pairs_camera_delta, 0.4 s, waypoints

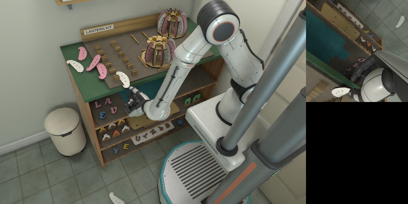R -113 -53 1129, -55 -66 52, -9 66 74, 18, tips 21 46 177, 34 86 178, 9 86 178, -14 57 93, -30 55 85. Base. Camera 1699, 7 -65 -75

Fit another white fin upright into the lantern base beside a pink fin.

position x=-20 y=-23 z=+19 rotation rx=-0.1 ry=+0.0 rz=+0.7 grip=-1 thumb thumb_x=+0 thumb_y=+0 thumb_z=+0 ring ring_x=+1 ring_y=+0 ring_z=+0 little little_x=+0 little_y=+0 little_z=+0 | base forward=+0 left=+0 turn_left=+0.0
